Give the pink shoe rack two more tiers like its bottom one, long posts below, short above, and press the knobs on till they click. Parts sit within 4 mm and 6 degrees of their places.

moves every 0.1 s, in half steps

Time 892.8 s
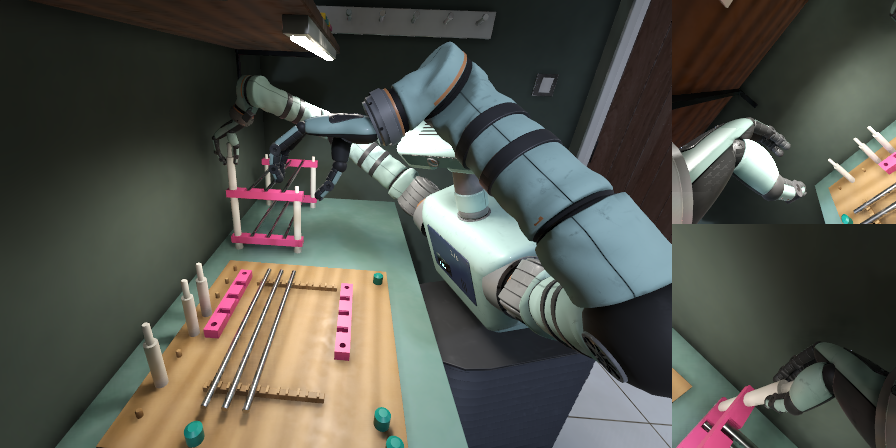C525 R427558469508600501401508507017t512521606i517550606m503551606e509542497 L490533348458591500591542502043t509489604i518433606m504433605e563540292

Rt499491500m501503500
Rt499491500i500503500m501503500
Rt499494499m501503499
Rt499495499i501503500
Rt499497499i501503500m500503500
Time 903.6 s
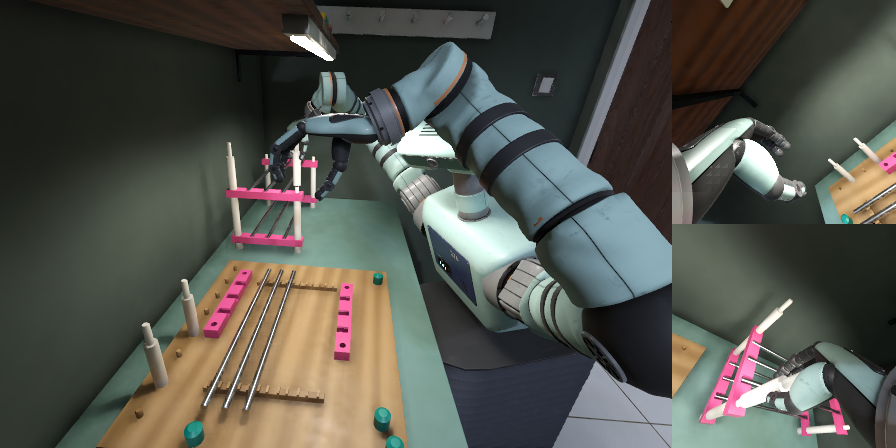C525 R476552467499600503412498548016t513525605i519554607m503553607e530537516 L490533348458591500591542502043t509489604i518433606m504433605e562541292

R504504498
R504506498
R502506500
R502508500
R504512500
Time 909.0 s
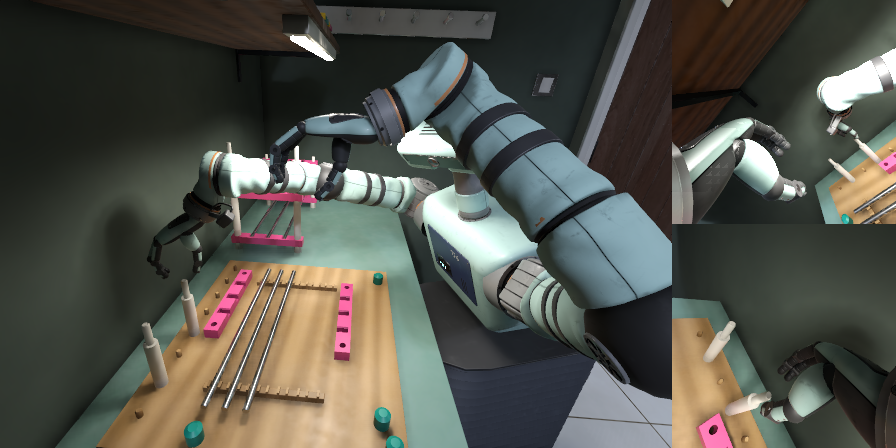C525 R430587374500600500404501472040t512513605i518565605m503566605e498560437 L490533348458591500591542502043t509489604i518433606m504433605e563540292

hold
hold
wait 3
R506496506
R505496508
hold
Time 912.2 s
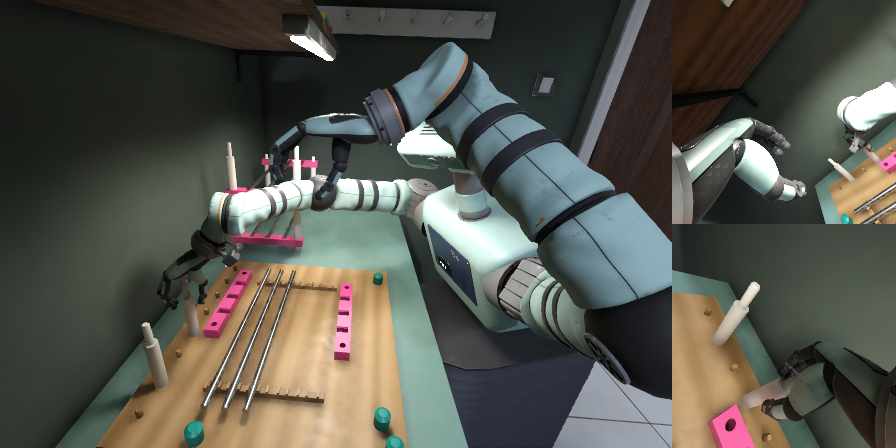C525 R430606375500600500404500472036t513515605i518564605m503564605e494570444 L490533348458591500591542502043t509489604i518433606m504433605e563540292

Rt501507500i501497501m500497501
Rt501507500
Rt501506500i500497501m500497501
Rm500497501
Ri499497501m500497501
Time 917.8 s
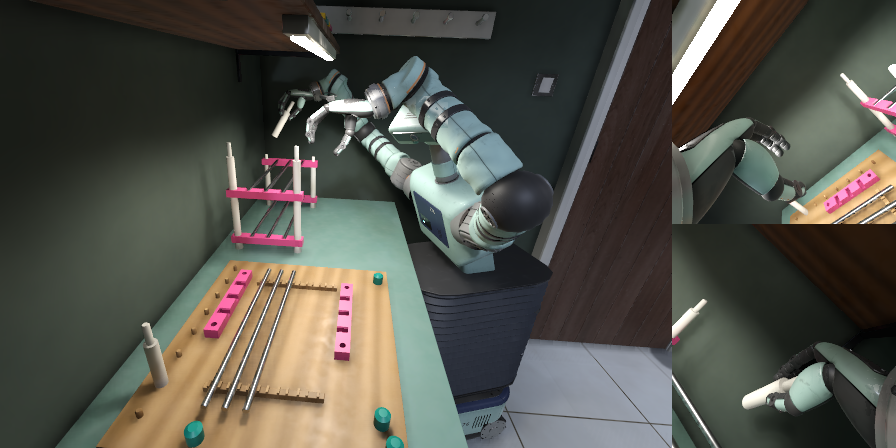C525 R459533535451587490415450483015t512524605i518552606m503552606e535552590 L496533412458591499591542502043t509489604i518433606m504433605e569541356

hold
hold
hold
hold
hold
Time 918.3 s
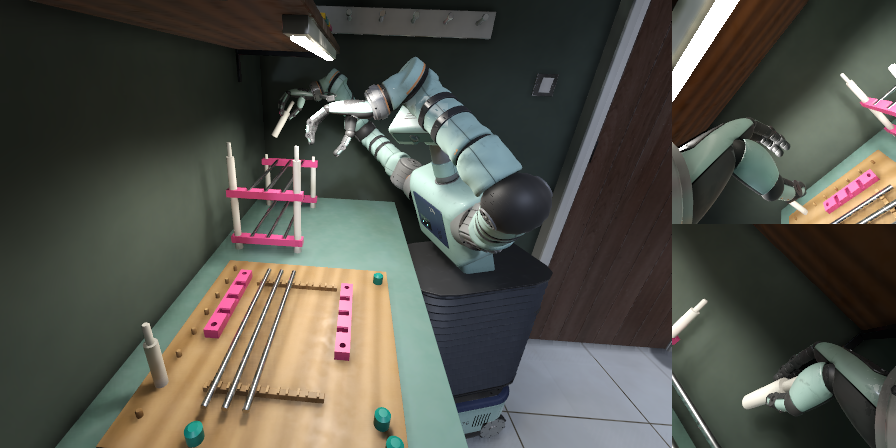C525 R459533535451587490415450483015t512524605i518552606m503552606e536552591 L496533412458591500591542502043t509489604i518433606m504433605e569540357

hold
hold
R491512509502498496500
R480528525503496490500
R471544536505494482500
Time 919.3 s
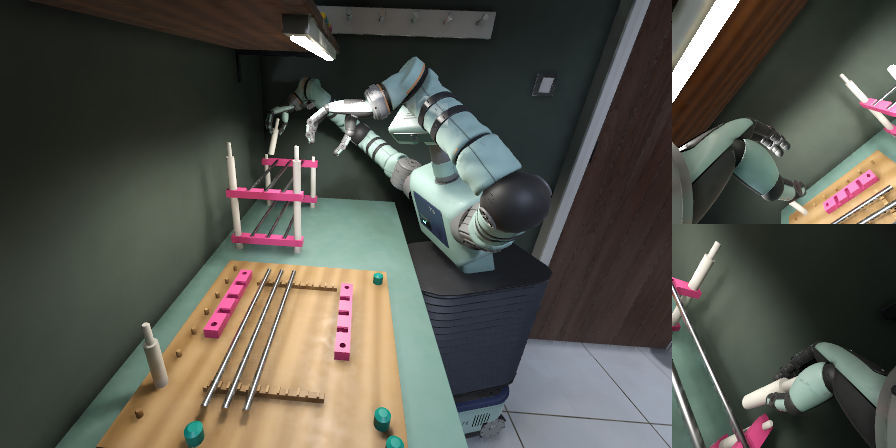C525 R445551552482598495406481470015t512524605i518552606m503552606e529555587 L496533412458591499591542502043t509489604i518433606m504433605e569540357

R450494558508492475500
R458482547507494480500
R472488532507496486500
R485498519504498494500
R495500510502500498500
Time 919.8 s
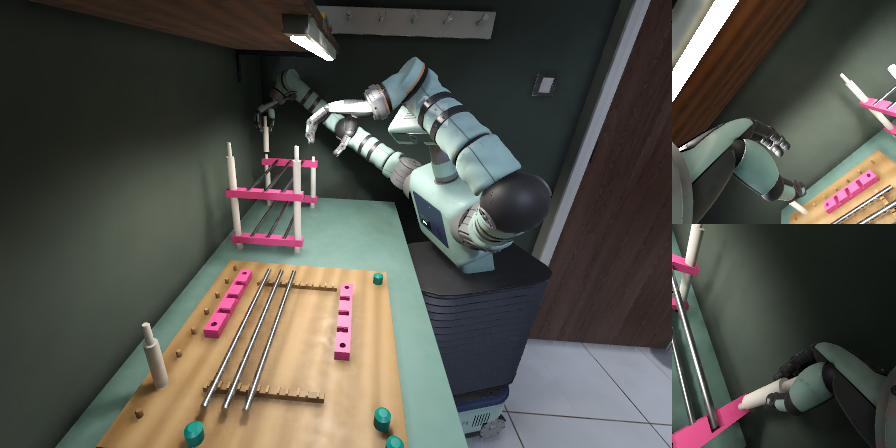C525 R435551564500600499407499463015t512524605i518552606m503552606e515549570 L496533412458591499591542502043t509489604i518433606m504433605e569540357

hold
hold
hold
hold
hold
hold
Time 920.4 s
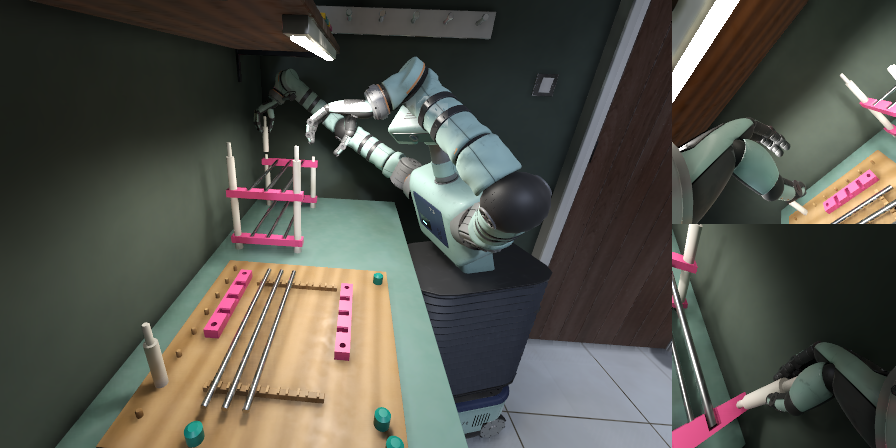C525 R435551565500600500407500464015t512524605i518552606m503552606e515549569 L496533412458591499591542502043t509489604i518433606m504433605e569540357

R506496494
hold
hold
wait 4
R504502498
R504506498502500500500
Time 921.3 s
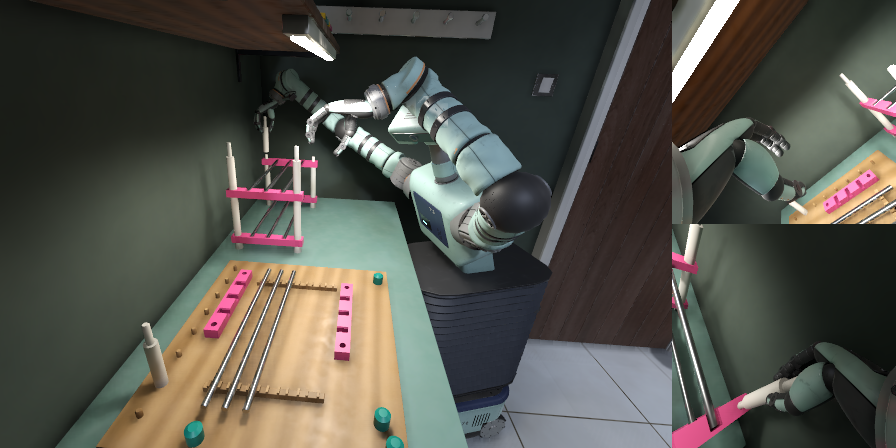C525 R435551564500600500407500464015t512524605i518552606m503552606e515549570 L496533412458591500591542502043t509489604i518433606m504433605e569540357

R504504498
R504502498500500498500
R504504500
R502506498
R504508498
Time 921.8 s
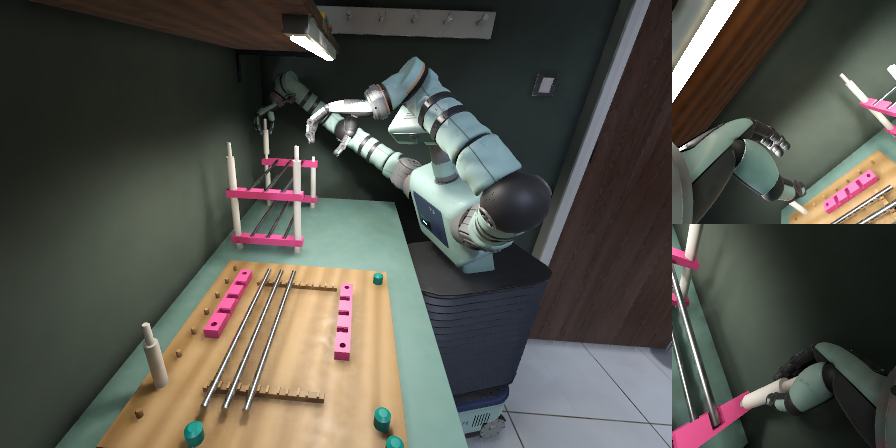C525 R435553564501600500407501464015t512524605i518552606m503552606e515550571 L496533412458591500591542502043t509489604i518433606m504433605e569540357

R504510498
R504510498
R504512498
R504510500
R504506500
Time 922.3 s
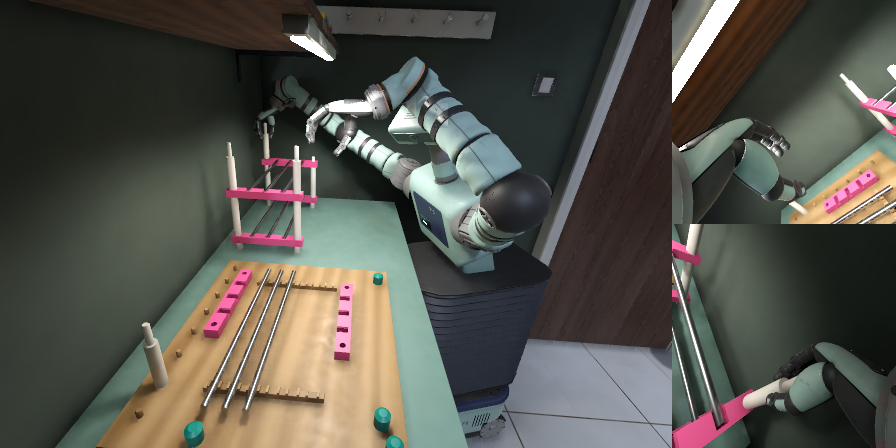C525 R435557564501600501407501464015t512524605i518552606m503552606e516553574 L496533412458591499591542502043t509489604i518433606m504433605e569540357

hold
hold
hold
Rt498493500i500503500m500503500
Rt498491501i499503500
Rt498491501m501503500
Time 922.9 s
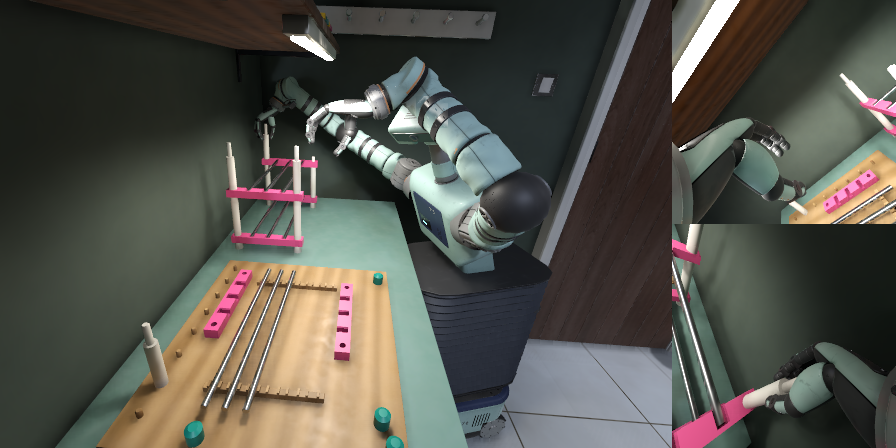C525 R435558564501600500407501464021t511520605i517553606m503554606e516553575 L496533412458591499591542502043t509489604i518433606m504433605e569540357

R502498498t499491500i499503500m501503500
Rt499494500i500503500m501503500
Rt499495499m500503499
Rt499496499i501503500m500503499
Rt499498499i501503500m500503499
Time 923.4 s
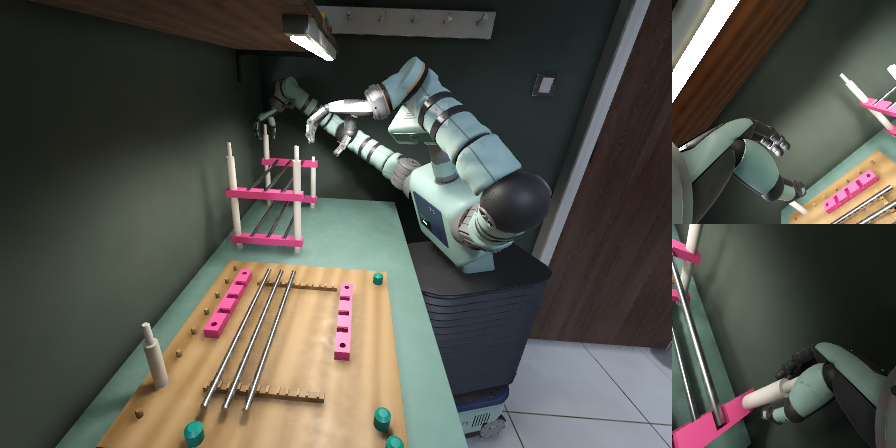C525 R435558564501600500407501464034t509510605i517557606m503558606e516554574 L496533412458591499591542502043t509489604i518433606m504433605e569540357

Rt499500499m500503499
Ri500503500m500504500
R504496498m500504500
Ri500503499m500504500
R504496496t504503500i500505499m500504500
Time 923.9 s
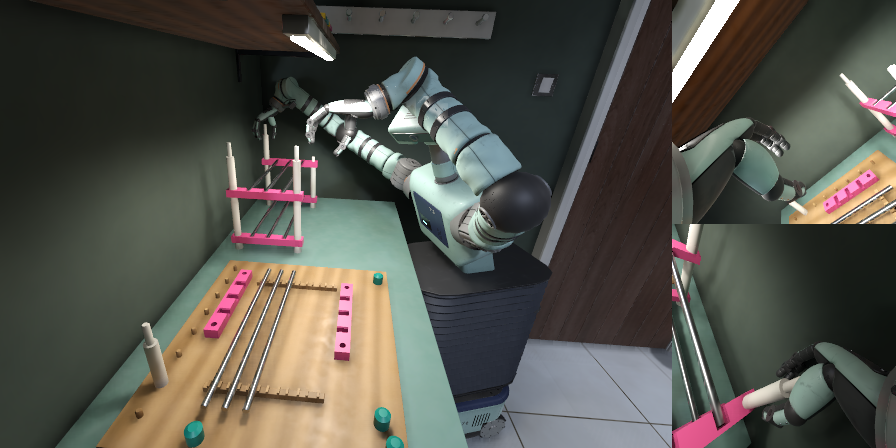C525 R435558564501600500407501464039t508510604i517561606m503563605e516554574 L496533412458591499591542502043t509489604i518433606m504433605e569540357

R509492485
R514488469m500501500
R522484451
R529478438500500502500e512494507
R540472427498500506500e519490513
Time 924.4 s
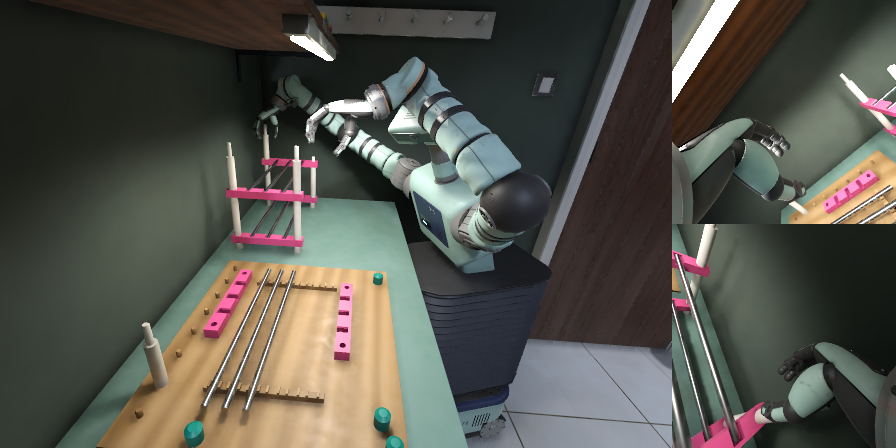C525 R439555554500600501407500464040t512513604i518566605m503566605e519553577 L496533412458591499591542502043t509489604i518433606m504433605e569540357

R552468418495500510500
R558466416493500514500
R560464418493500518500
R562464418493498520500
R564464419491498519500
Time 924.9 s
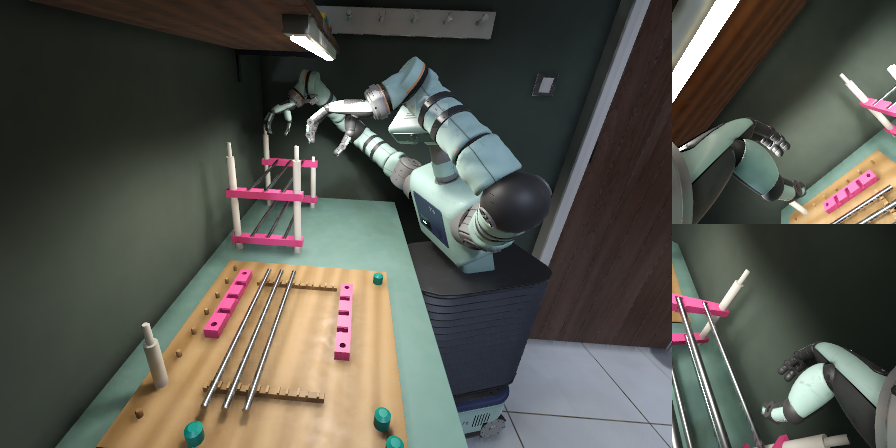C525 R454547532486599496408485464040t512513604i518566605m503566605e525551582 L496533412458591499591542502043t509489604i518433606m504433605e569540357

R564464419491500519500
R562464418491500519500
R560464418491498519500
R560466418493498520500
R556468424493500516500
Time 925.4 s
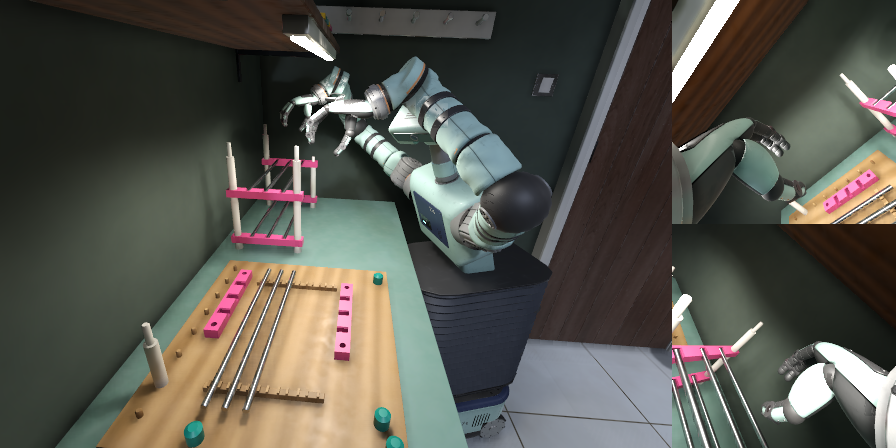C525 R470538509467594488413465466040t512513604i518566605m503566605e525547580 L496533412458591499591542502043t509489604i518433606m504433605e569540357

R549472433493500512500
R540478447495498508500
R529482462498498506500
R517488481
R506494494
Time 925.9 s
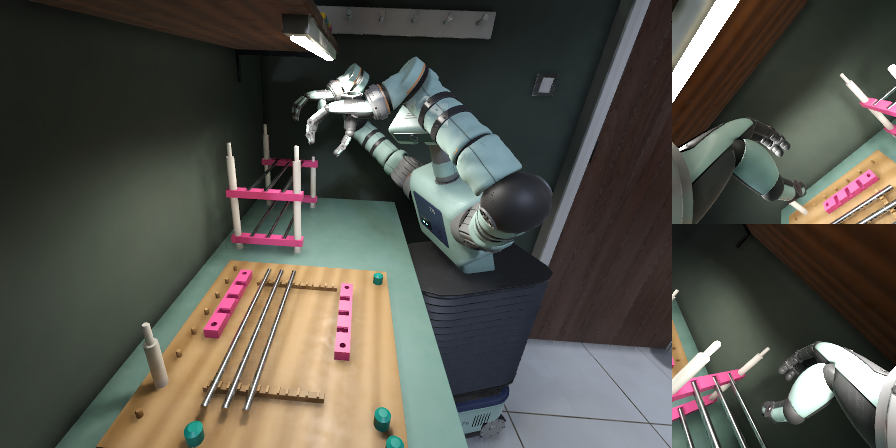C525 R479533496460591485416457467040t512513604i518566605m503566605e523542574 L496533412458591500591542502043t509489604i518433606m504433605e569540357

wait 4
R502498502
hold
R502496502
hold
hold
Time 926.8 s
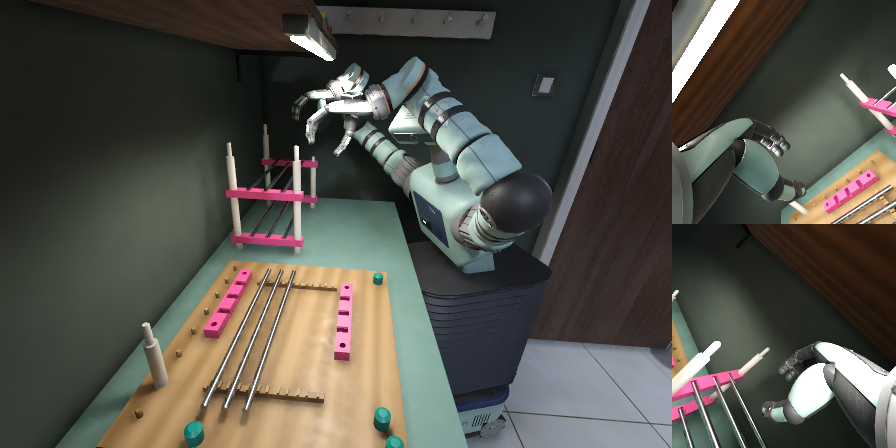C525 R479533496460591485416458467040t512513604i518566605m503566605e523542574 L496533412458591500591542502043t509489604i518433606m504433605e569540357

R502498500
B501502501
B503510505
B507521510
B510531515
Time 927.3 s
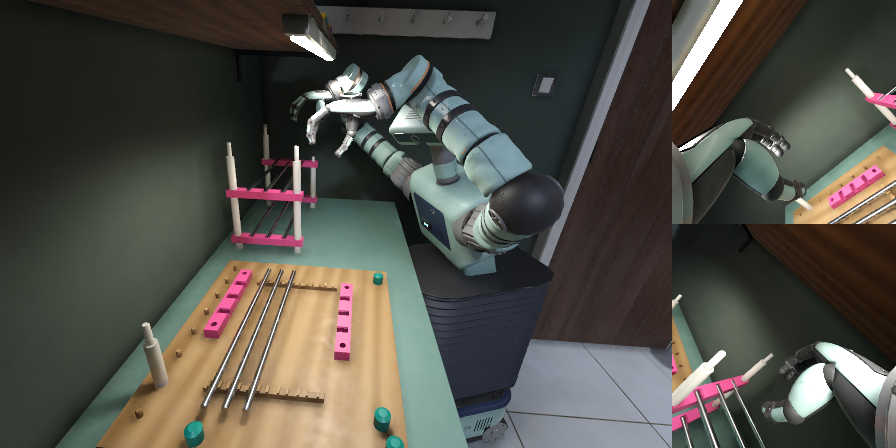C525 R478533488461590483416457465040t512513604i518566605m503566605e521542567 L497533404458591498591542504043t509489604i518433606m504433605e570540351

B513540519
B516548523
B517554526
B518558528
B519560529
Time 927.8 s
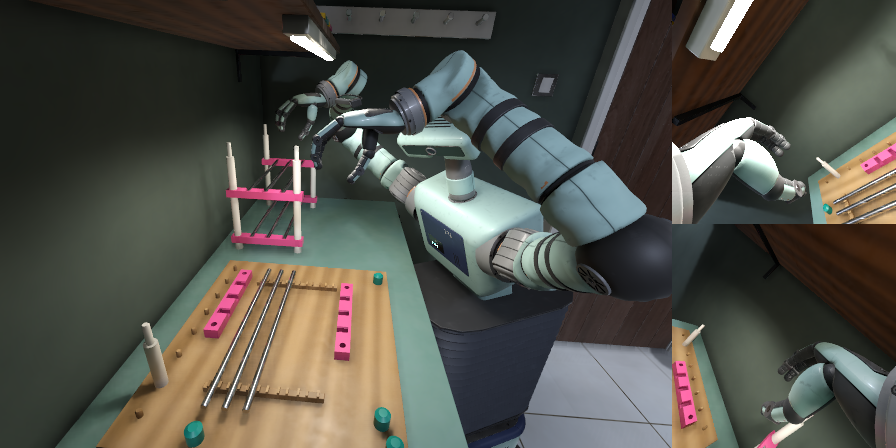C525 R475533443463591480420458457040t512513604i518566605m503566605e511542529 L502533361458591494590542513043t509489604i518433606m504433605e580540319

B519561530
B519560529
B518556527
B516550524
B514544521
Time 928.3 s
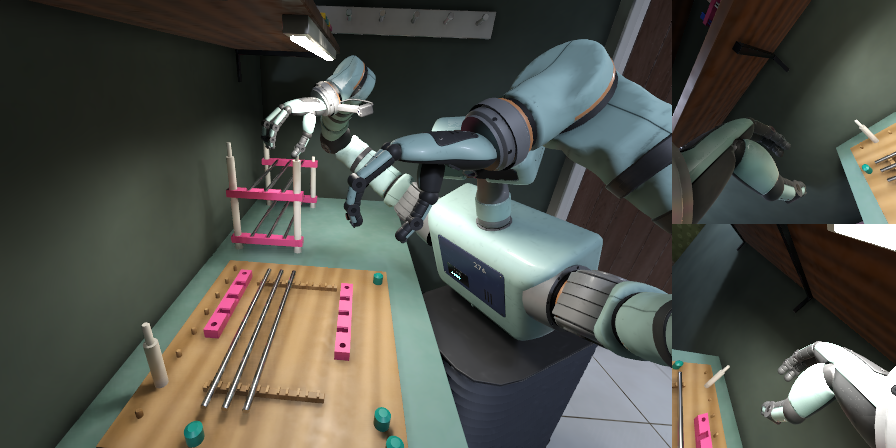C525 R477533398465591477425458450040t512513604i518566605m503566605e504542484 L512533320459591491588542522043t509489604i518433606m504433605e595540282

B512535517
B508525513
B505515508
hold
hold
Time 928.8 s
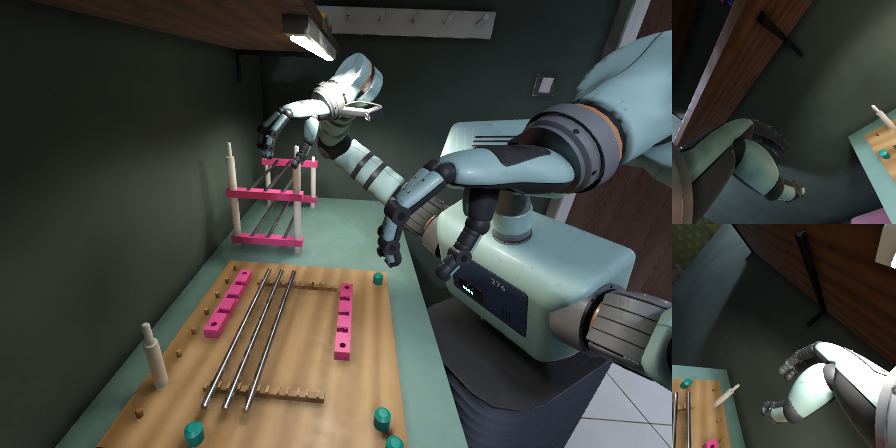C525 R479533380466591475427458447040t512513604i518566605m503566605e502542467 L518533303459591489587542525043t509489604i518433606m504433605e602540269

hold
hold
hold
hold
hold
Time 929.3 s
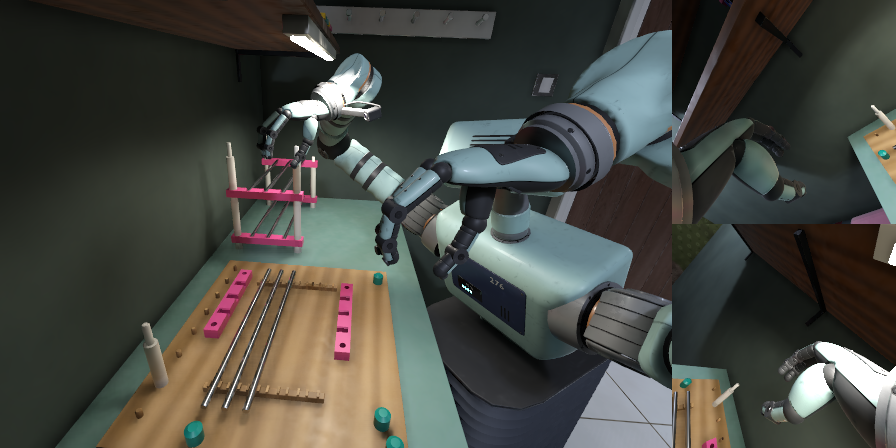C525 R479533380466591475427458447040t512513604i518566605m503566605e502542467 L517533303459591489587542525043t509489604i518433606m504433605e602540269

hold
R488512493500502498500
R473528482502504496500
R460540471502506494500
R450548464505508492500
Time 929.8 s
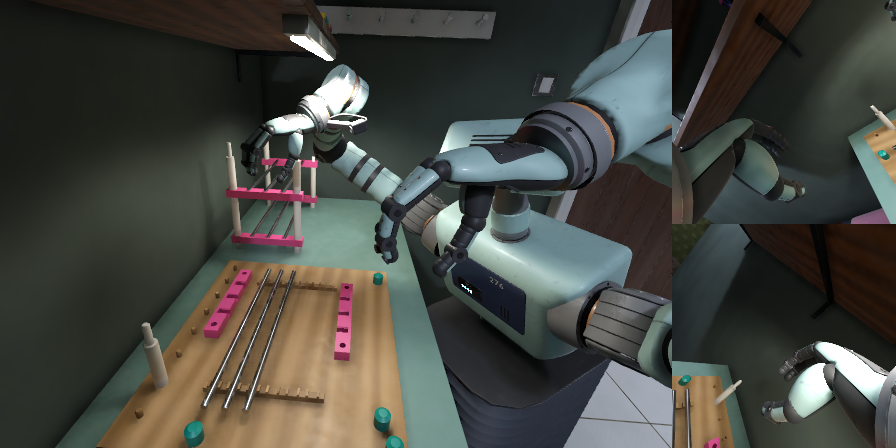C525 R472540376468592478423461449040t512513604i518566605m503566605e500544464 L517533304459591489587542525043t509489604i518433606m504433605e602540269

R443556460505510488500
R439560457505512486500
R437560457507514484500
R437560455507514484500
R435558455507514484500
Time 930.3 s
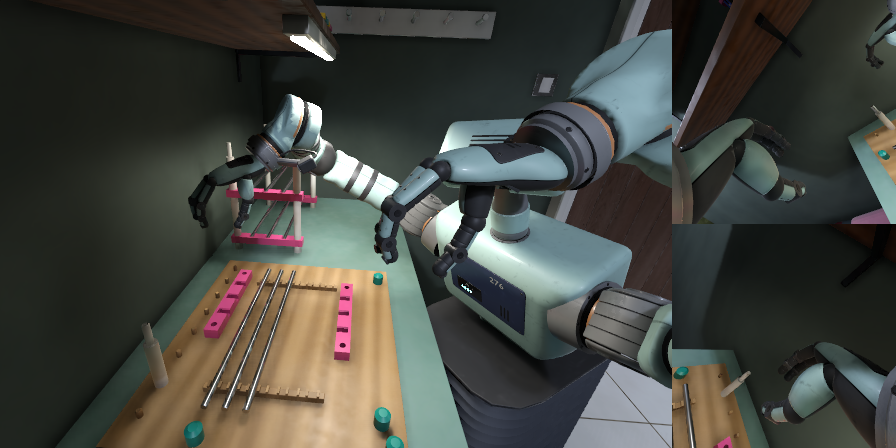C525 R454558363481597488413478456040t512513604i518566605m503566605e493548450 L517533304459591489587542525043t509489604i518433606m504433605e602540269

R433558455507514484500
R433558455507514484500
R435558455507516486500
R435558457507514488500
R437558459505512488500
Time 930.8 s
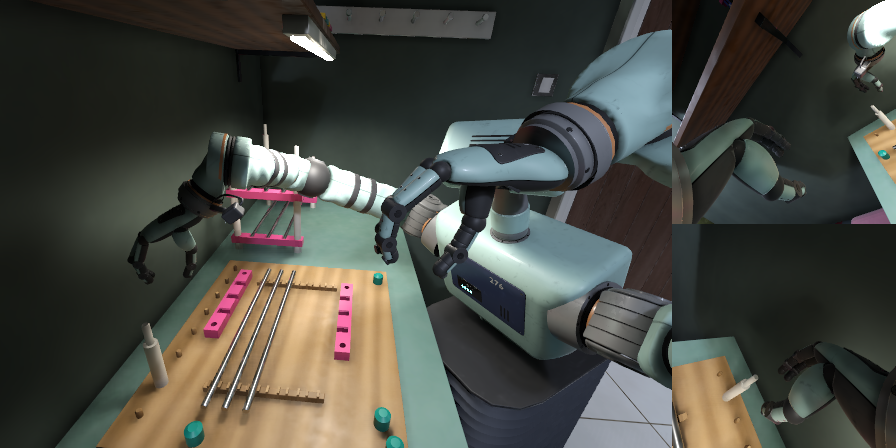C525 R436575351495600498406494467040t512513604i518566605m503566605e489555427 L517533304459591489587542525043t509489604i518433606m504433605e602540269

R449554464503510490500
R462546473502506494500
R477534484502504498500
R488524493
R498512500
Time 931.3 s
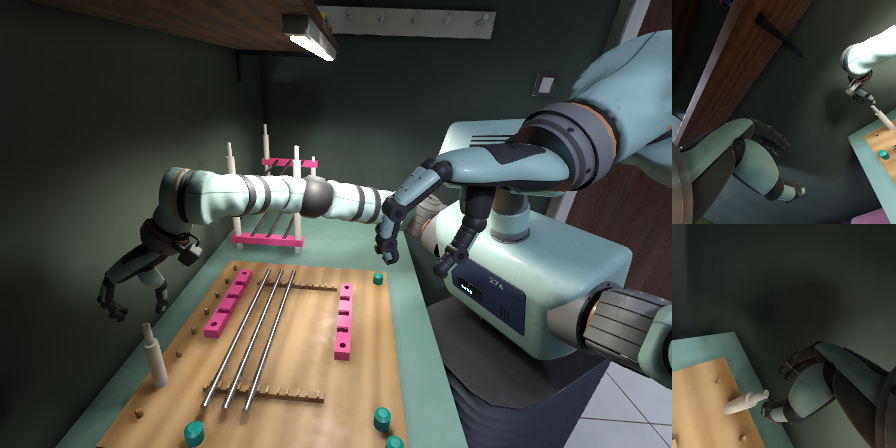C525 R428587345500600500404500472040t512513604i518566605m503566605e491561412 L517533304459591489587542525043t509489604i518433606m504433605e602540269

R502502502498500500500
hold
hold
hold
R504512504
R504528504
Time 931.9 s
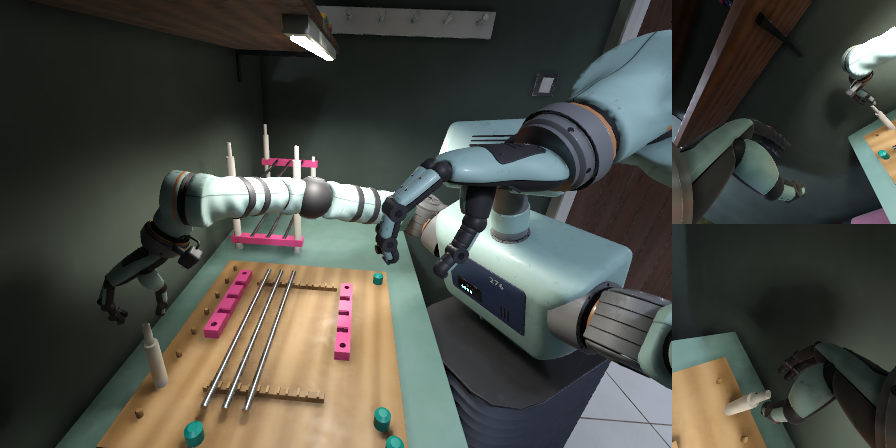C525 R428588345500600500404500472040t512513604i518566605m503566605e491562413 L517533304459591489587542525043t509489604i518433606m504433605e602540269

R502542504
R504554504
R504554504
R504546504e494520504
R504534502
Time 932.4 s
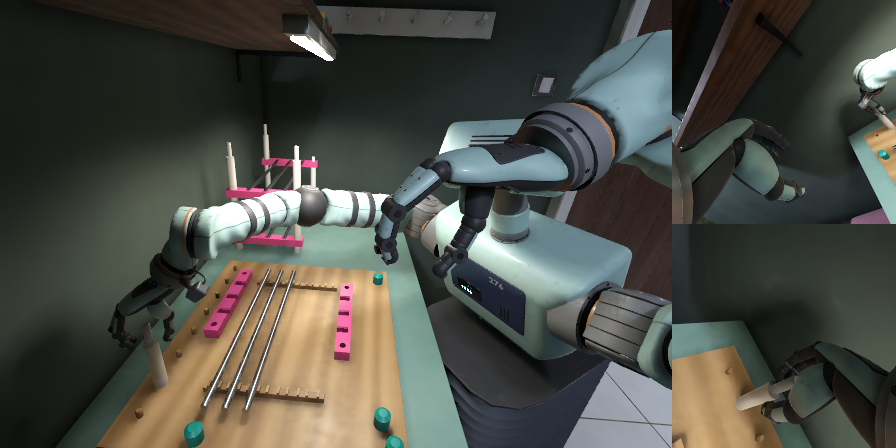C525 R428602345500600500404500472040t512513604i518566605m503566605e488568417 L517533304459591489587542525043t509489604i518433606m504433605e602540269

R504522502
R504510502
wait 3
R502498502
hold
hold
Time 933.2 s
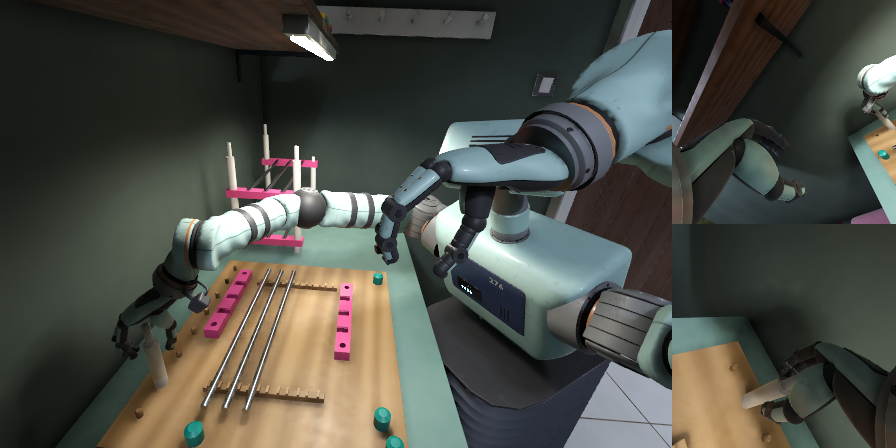C525 R428606345500600500404500472040t512513604i518566605m503566605e488570417 L517533304459591489587542525043t509489604i518433606m504433605e602540269

hold
Rt501506501i501497501m500497501
Rm499497501
Rt501506501
Rt501507500i501497501m500497501
Rt501508500m500497501
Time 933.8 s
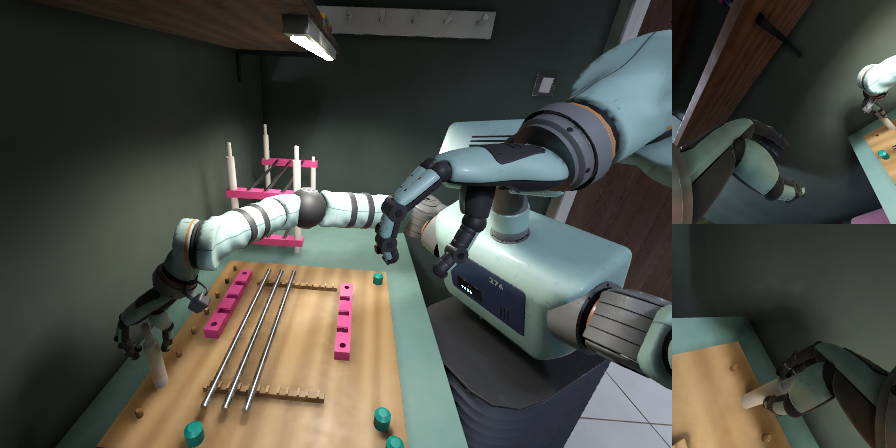C525 R428606345500600500404500472028t513521605i519562607m503562607e488570417 L517533304459591489587542525043t509489604i518433606m504433605e602540269

Ri500497501
Ri500497500m500497500
Ri499496500m500496500
Ri499496500
Ri499496500m500496500
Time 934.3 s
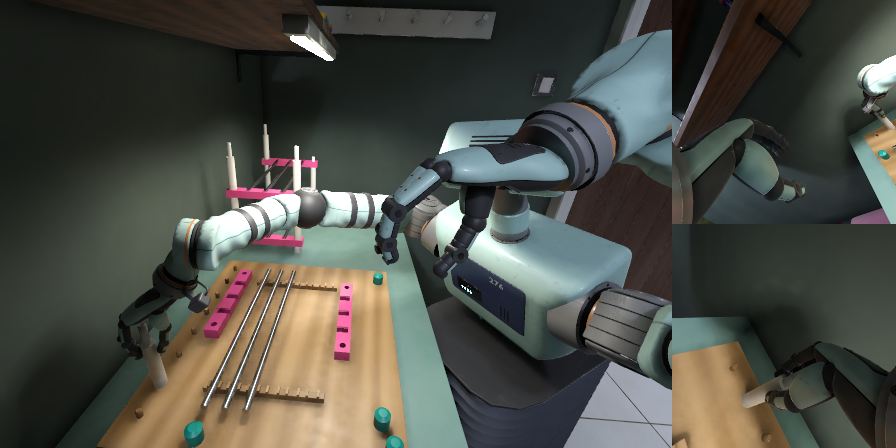C525 R428606345500600500404500472019t514526605i518557607m503557607e488570417 L517533304459591489587542525043t509489604i518433606m504433605e602540269

Ri500495499m500496499
Rt500500499i500494498m500496499
R502494502t499499499i500494498m501496499
R502480502t499498500i500495499m501496500
R504464504500502500500t499501500
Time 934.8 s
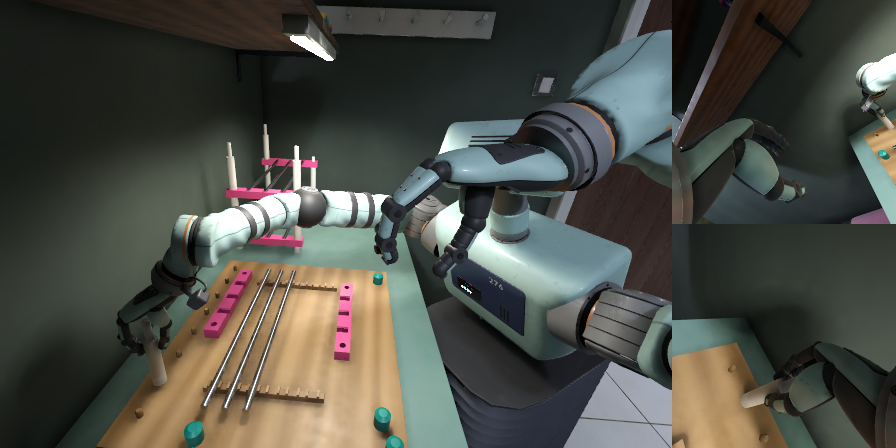C525 R428603345500600500404500472017t513522605i518552606m504552607e488569417 L517533304459591489587542525043t509489604i518433606m504433605e602540269

R505450516500504500500t500505499m500496500
R502438530500506500500t500508499m500496499
R500436554500508500500t500510498i500497499
R500438578500512500500
R499440590500516500500t499505499
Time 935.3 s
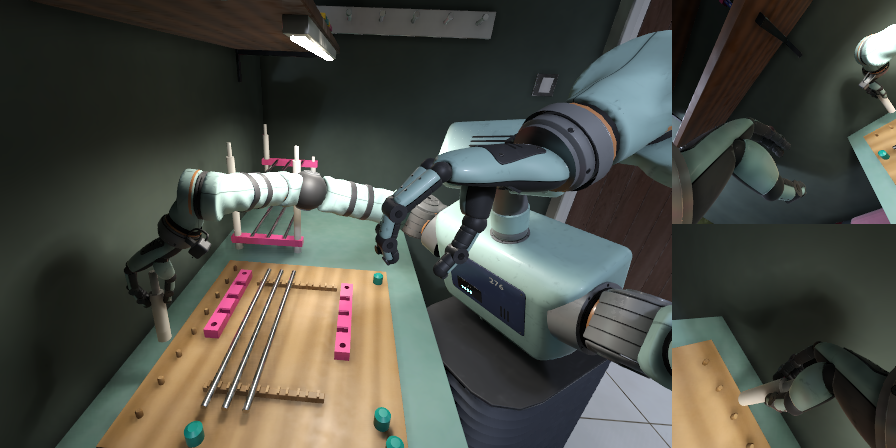C525 R427588359500600499402500481016t513523605i519552606m503552607e488562425 L517533304459591489587542525043t509489604i518433606m504433605e602540269

R499442590500518500500t499507498
R499446590500520500500t500509498
R499448590500522498500t500511497e508474549
R499446592500522498500t500512497e511470547
R499444590502522500500
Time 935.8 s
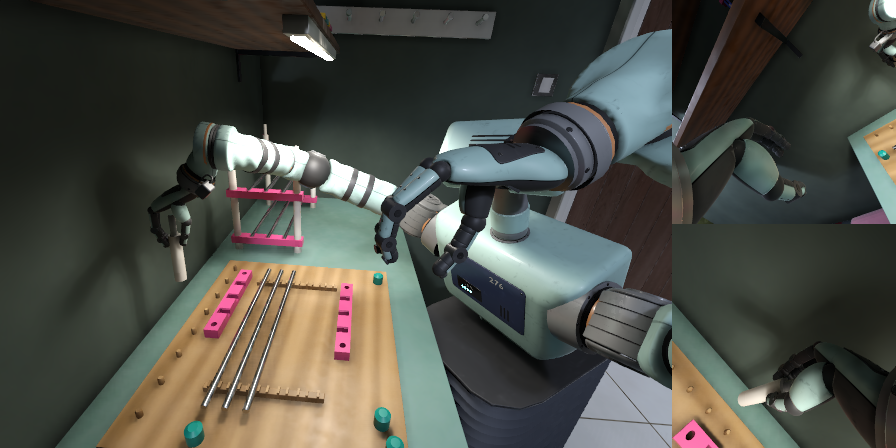C525 R426573384500600499400500500015t512524605i519552606m503553607e489554442 L517533304459591489587542525043t509489604i518433606m504433605e602540269

R499444590502522500500
R500444588502520500500 L502498500
R498444586500520500500
R500442584500518500500
R500446580502516500500
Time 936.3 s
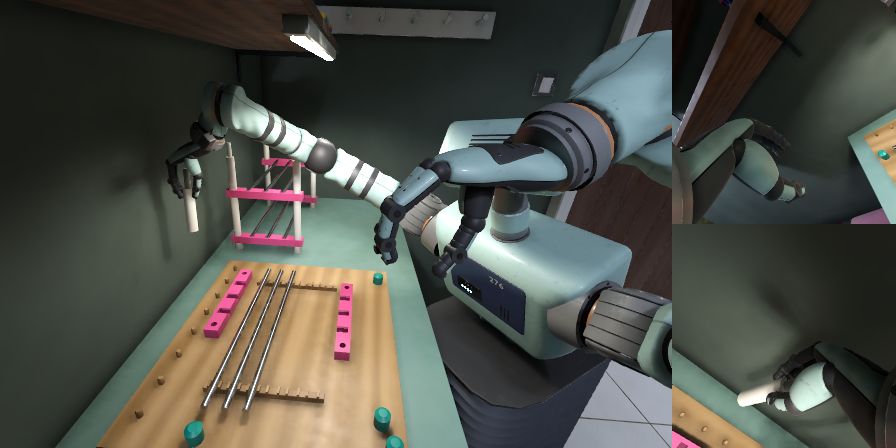C525 R425558408500600499402500519015t512525605i519552606m503553607e493548453 L517533304459591489587542525043t509489604i518433606m504433605e602540269

R501452570502512500500
R502460556500508500500
R501470542500506500500
R502482522
hold
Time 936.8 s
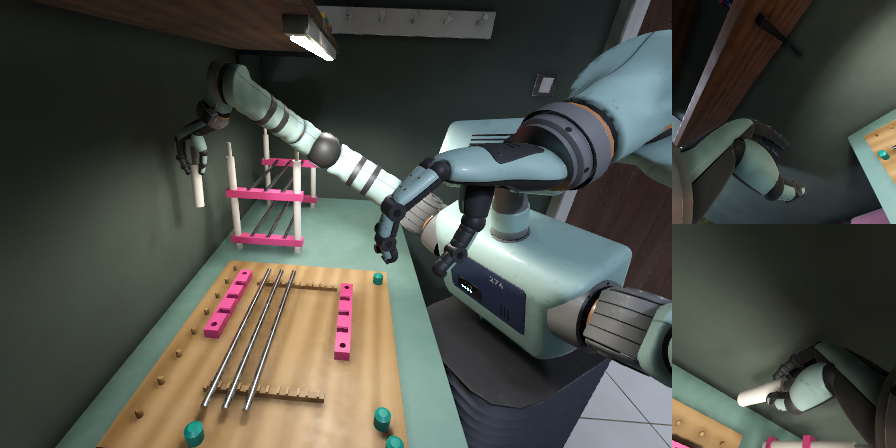C525 R425551419500600499403500525015t512525605i519552606m503553607e496545456 L517533304459591489587542525043t509489604i518433606m504433605e602540269

hold
hold
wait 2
R504496498
hold
hold
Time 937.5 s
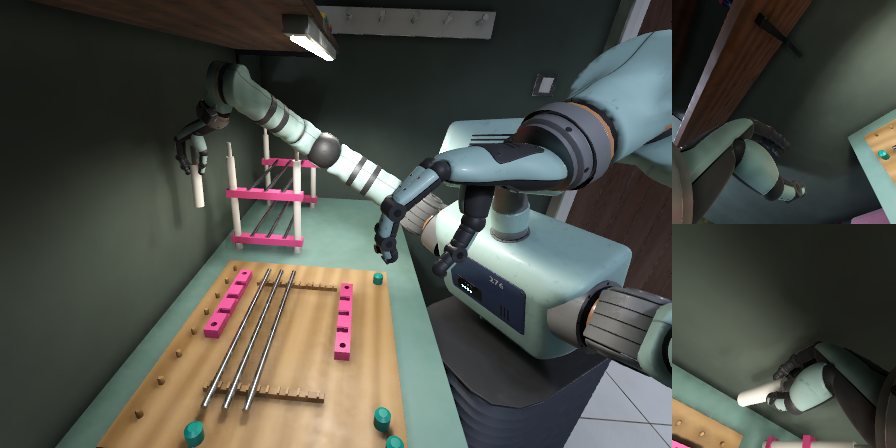C525 R425551419500600500403500525015t512525605i519552606m503553607e496545456 L517533304459591489587542525043t509489604i518433606m504433605e602540269

hold
B498499499
B492494496
B483488491
B473483486
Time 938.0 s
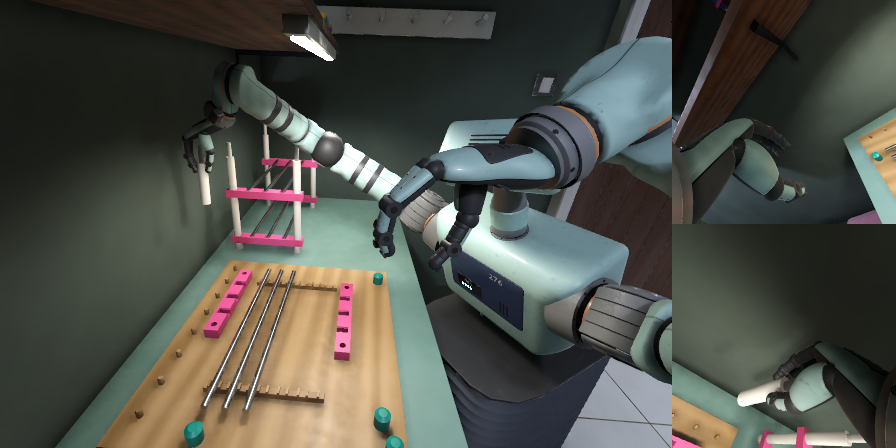C525 R428551427500600500404500526015t512525605i519552606m503553607e499545462 L518534310459591490588542524043t509489604i518433606m504433605e602540273

B465478481
B459473477
B453469475
B449467473
B447466471
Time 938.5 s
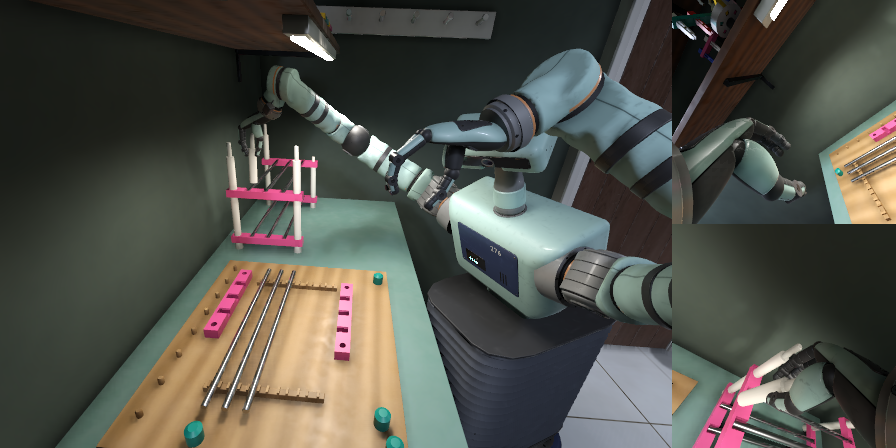C525 R448551472500600500407500536015t512525605i519552606m503553607e520545497 L526533346458591494589542515043t509489604i518433606m504433605e606540299

B446465470
B446465471
R502498498 B448467472
B453470474
B458473477
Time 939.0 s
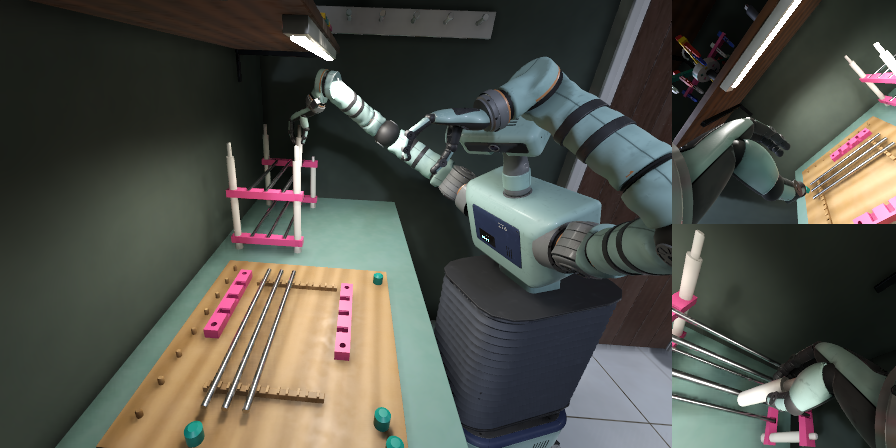C525 R475551519500600499411500545015t512525605i519552606m503553607e549545536 L540533386458591498590542505043t509489604i518433606m504433605e613540330

B465477481
B472481485
B481487489
B490493494
hold
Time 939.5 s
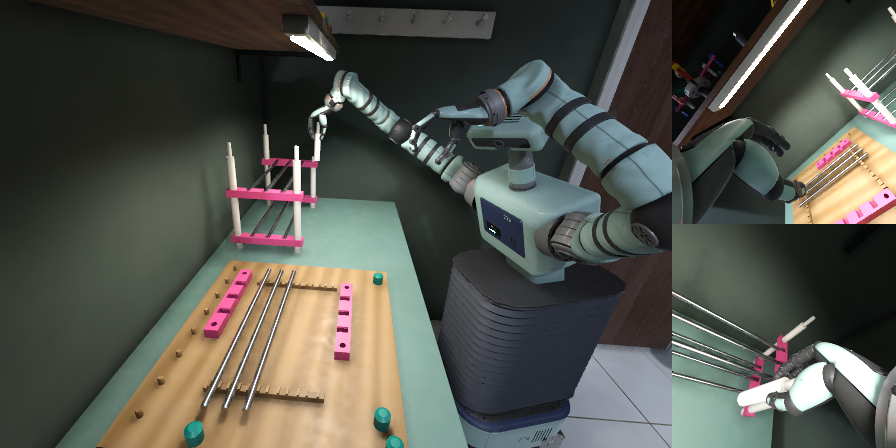C525 R487551536500600499413500549015t512525605i519552606m503553607e565545553 L546533401458591500591542501043t509489604i518433606m504433605e618541345

hold
hold
R508494503500500500500
hold
hold
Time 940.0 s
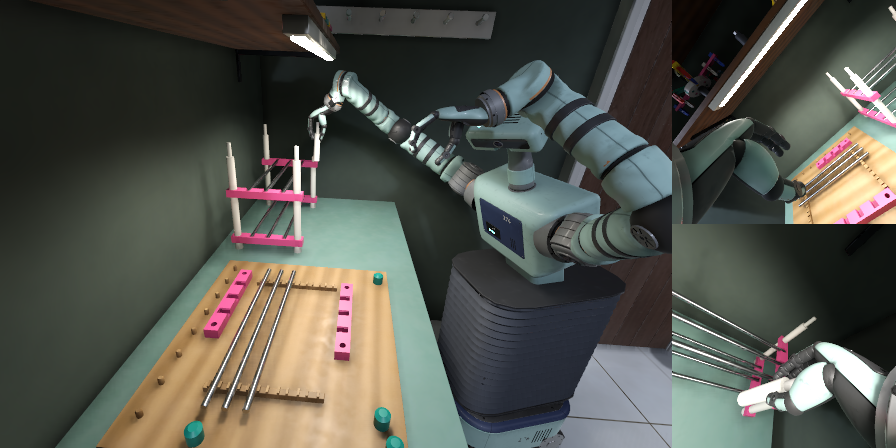C525 R487551536500600500413500549015t512525605i519552606m503553607e565545553 L546533401458591500591542501043t509489604i518433606m504433605e618540345

hold
hold
R498496522
R496496548 L504496500
R493494568
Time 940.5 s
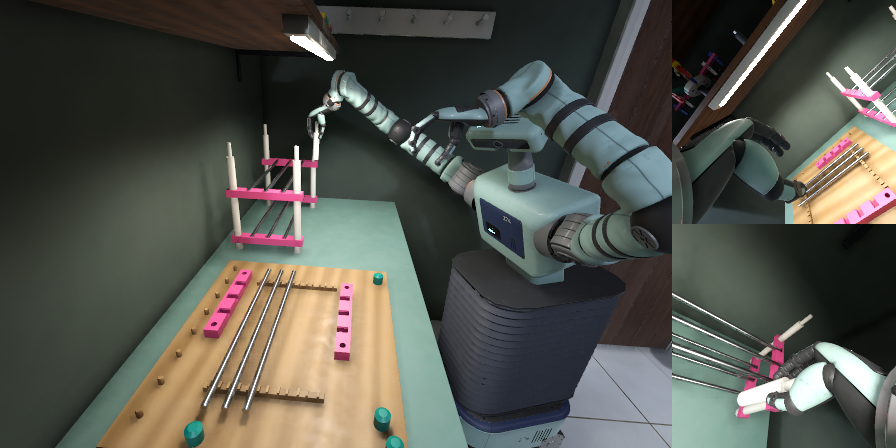C525 R485551543500600500413500549015t512525605i519552606m503553607e565546554 L546533400458591500591542501043t509489604i518433606m504433605e618540345

R490492581
R490492579
R493494568502498500500
R496500548
R498506530
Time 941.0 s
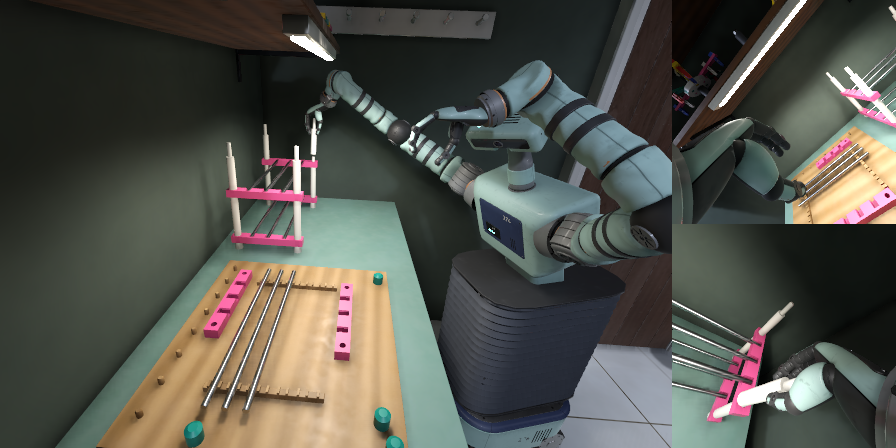C525 R482551560501600500412501548015t512525605i519552606m503553607e565546554 L546533400458591500591542501043t509489604i518433606m504433605e618540345

R501504512
R504498502
hold
hold
hold
R504500498504500500500
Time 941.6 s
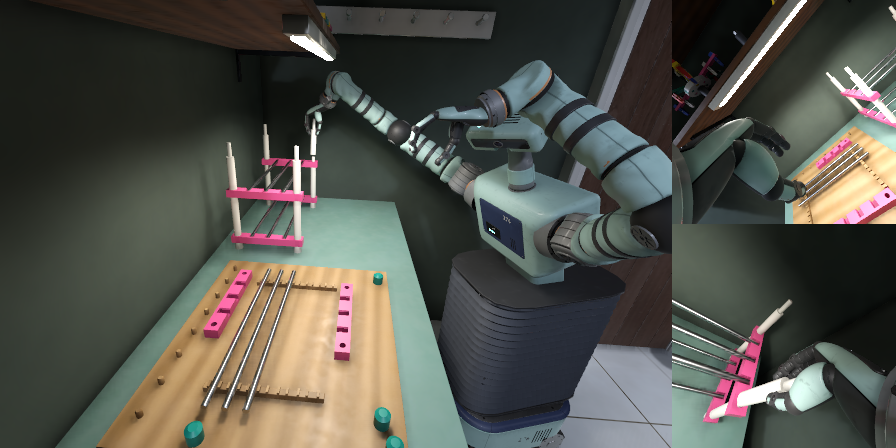C525 R482551562500600501412500548015t512525605i519552606m503553607e565547555 L546533400458591500591542501043t509489604i518433606m504433605e618540345

R504502496508500499500
R502504496512500499500
R502504496512500499500
R502502496510500499500
R504502496506500498500
